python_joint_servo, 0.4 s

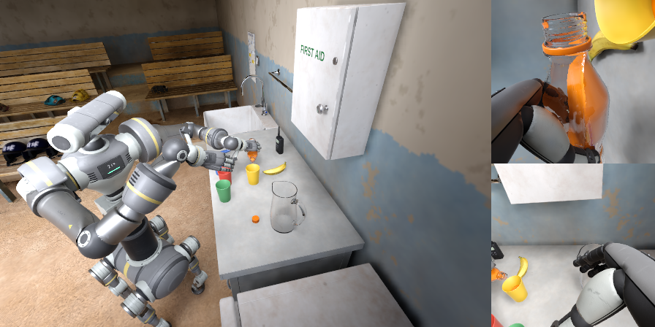R joints 92 4 -55 88 -101 73 -117, 517 210 375, -44 55 -72, 84 54 -10, 81, tips 13 -10 103, 18 89 104, 3 90 105, -11 90 102, -24 88 86. L joints -31 64 37 113 11 -83 23, 365 656 127, -38 66 -65, -86 -51 -1, 47, tips 16 -7 104, 18 -67 105, 3 -66 106, -11 -61 102, -23 -73 92. Torso joints 251. Camera 993 -264 820, -49 66 -57, 83 56 -7
right.servo_j([1.602, 0.070, -0.960, 1.538, -1.760, 1.269, -2.050])
right.gripper.move(0.081)
right.move_thumb(0.013, -0.010, 0.103)
right.move_index(0.018, 0.089, 0.104)
right.move_middle(0.003, 0.090, 0.105)
right.move_ring(-0.011, 0.090, 0.102)
right.move_little(-0.024, 0.088, 0.086)
left.servo_j([-0.543, 1.119, 0.650, 1.968, 0.191, -1.452, 0.393])
left.gripper.move(0.047)
left.move_thumb(0.016, -0.007, 0.104)
left.move_index(0.018, -0.067, 0.105)
left.move_middle(0.003, -0.066, 0.106)
left.move_ring(-0.011, -0.061, 0.102)
left.move_little(-0.023, -0.073, 0.092)
torso.move(0.251)

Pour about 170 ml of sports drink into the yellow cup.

right.servo_j([1.601, 0.070, -0.959, 1.539, -1.760, 1.269, -2.050])
left.servo_j([-0.546, 1.139, 0.636, 1.973, 0.168, -1.478, 0.392])
left.gripper.move(0.032)
left.move_thumb(0.014, -0.034, 0.100)
left.move_index(0.017, -0.050, 0.102)
left.move_middle(0.003, -0.057, 0.103)
left.move_ring(-0.010, -0.059, 0.102)
